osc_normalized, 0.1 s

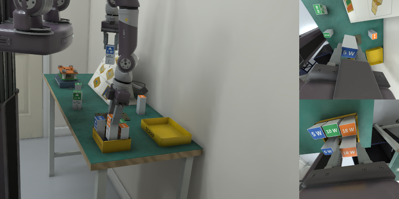R 357 -218 928, -16 4 -99, 35 -93 -9, 42. L 311 230 1122, 1 0 -100, 99 -16 1, 41. Base. Camera 380 -1310 1367, 9 95 -31, 99 -6 10

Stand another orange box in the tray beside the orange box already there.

[0.014, -0.002, -0.080, 0.000, 0.000, 0.000, 0.15, 0.000, 0.000, 0.000, 0.000, 0.000, 0.000, 0.18, 0.000, 0.000, 0.000]
